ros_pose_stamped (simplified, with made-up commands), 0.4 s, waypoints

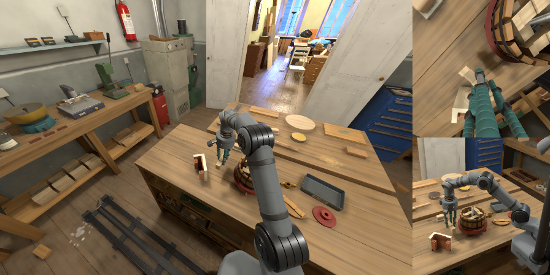R 535 380 116, 0 0 -100, 1 -100 0, 38. Base. Camera 14 209 762, 66 36 -66, 48 -88 0
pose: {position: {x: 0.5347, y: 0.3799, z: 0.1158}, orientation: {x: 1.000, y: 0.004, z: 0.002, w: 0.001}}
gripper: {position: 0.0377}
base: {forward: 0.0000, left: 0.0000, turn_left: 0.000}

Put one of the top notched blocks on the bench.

pose: {position: {x: 0.5361, y: 0.3788, z: 0.0371}, orientation: {x: 1.000, y: 0.007, z: 0.002, w: 0.000}}
gripper: {position: 0.0001}
base: {forward: 0.0000, left: -0.0003, turn_left: 0.000}
